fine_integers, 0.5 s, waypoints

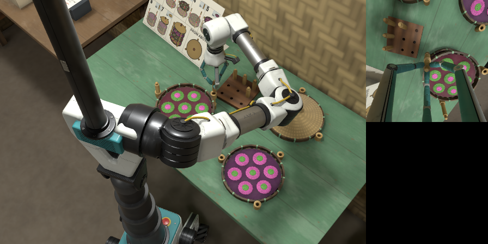R 529 -124 168, 0 0 -100, -86 51 0, 12, tips 0 -14 198, 11 7 199, -10 5 199. Base. Camera -448 -456 1494, 48 24 -84, 38 -92 -5
52851,-12394,16811,-15595,27229,-1,1227,0,-1354,19823,1118,682,19892,-955,539,19918,0,0,0

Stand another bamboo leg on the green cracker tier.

52696,-12124,15866,-15593,27229,3,42,0,-140,19405,-569,-309,19147,733,-420,19185,4,-15,1
